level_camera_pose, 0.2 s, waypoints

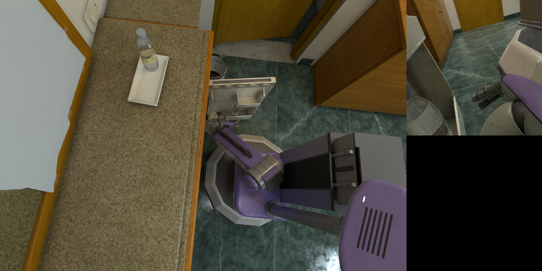R 279 1391 474, 37 62 69, 88 2 -48, 78, tips 15 1 122, 24 94 122, 6 94 123, -8 31 78, -18 32 70. Camera 1613, 5 97 24, 100 -5 0
R570848368537562569588502452078t500500500i500500500m500500500r500500500l500500500

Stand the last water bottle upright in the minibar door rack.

R570847369537562569588502452078t500499500m500501500
